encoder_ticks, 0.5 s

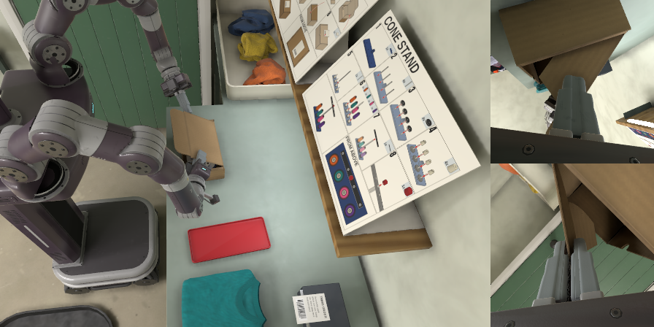R joints 10 50 48 71 -91 -74 -45, 461 -42 117, 20 94 -28, -59 -11 -80, 7. L joints 27 38 52 82 -99 -61 -24, 431 160 113, 33 -80 -50, 87 6 48, 0. Torso joints 751. Base. Camera 441 -700 1075, 14 53 -83, 99 -15 7
2163,2618,2596,2854,1012,1208,1531,7,2356,2476,2639,2977,917,1351,1775,0,751,0,0,2048

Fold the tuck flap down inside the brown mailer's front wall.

2161,2618,2595,2854,1011,1213,1533,0,2300,2252,2557,3184,846,1429,2066,0,751,0,0,2048
